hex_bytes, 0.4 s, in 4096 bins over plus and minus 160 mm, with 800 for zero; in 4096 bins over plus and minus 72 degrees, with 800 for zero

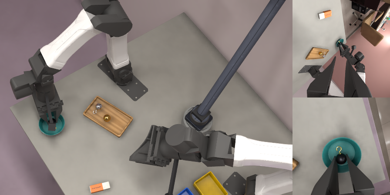R -195 1319 568, -2 99 -12, -92 -7 -39, 24. L 70 1133 382, -76 59 29, -63 -77 -10, 26. Camera 2140, 8 89 45, 100 -9 0

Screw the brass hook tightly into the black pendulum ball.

7FF7FF8058008008007B0800800800800800800A7D
